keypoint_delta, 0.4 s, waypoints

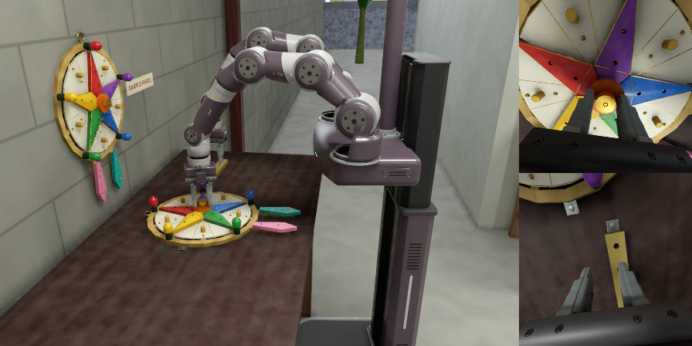R -181 549 1501, 0 100 0, -98 0 19, 39. L -192 581 1212, 0 100 0, 98 0 19, 36. Base. Camera 642, -1 37 93, 100 2 0

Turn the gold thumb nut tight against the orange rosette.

R500500500 L500500500489499524511500477 B500500500
